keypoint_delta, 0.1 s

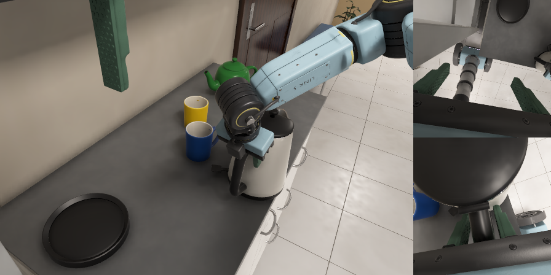R 126 455 507, 25 91 34, 80 0 -60, 40. L -99 112 167, 0 100 0, 50 0 86, 110. Camera 592, 4 62 78, 100 -6 0

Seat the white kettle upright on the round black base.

R503504502498500500498500500 L500500500
